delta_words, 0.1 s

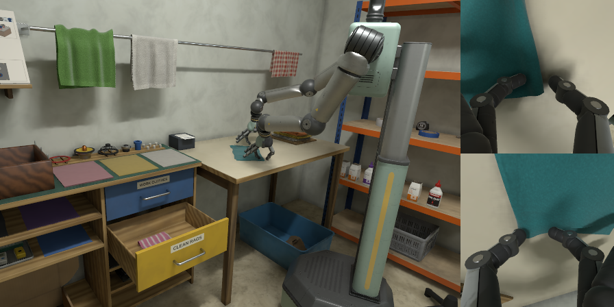R 174 491 1892, 0 99 17, -100 0 -3, 28, tips 0 -24 145, 23 103 129, 0 22 147, -23 102 129. L 214 508 1639, 6 94 34, 98 0 -18, 28, tips 0 24 145, 23 -103 129, 0 -22 147, -23 -103 129. Base. Camera 1286, 2 29 96, 100 -6 0

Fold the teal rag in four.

R left 2 down 9 near 2 tipaway 0t500500500i500500500m500500500r500500501 L down 3 tipaway 0 open 1t500499499i500501500m500500500r500500500 B500500500
